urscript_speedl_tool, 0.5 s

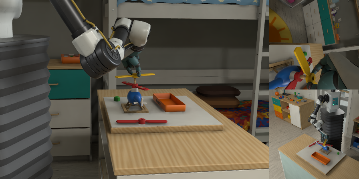R 6 239 1511, 34 88 33, -70 0 72, 10, tips 15 30 124, 15 65 125, 7 44 68, -10 40 60, -21 39 54. Base. Camera 419, 0 20 98, 100 -2 0

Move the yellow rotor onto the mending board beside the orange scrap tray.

speedl(in_tool([-0.038, -0.184, 0.050, 0.06, 0.00, 0.12]), a=5)
rq_move(255)
set_thumb([0.000, 0.000, 0.000])
set_index([0.000, 0.000, 0.000])
set_middle([0.000, 0.000, -0.006])
set_ring([0.000, 0.002, -0.002])
set_little([-0.002, 0.002, -0.005])
set_base([0.000, 0.000, 0.000])
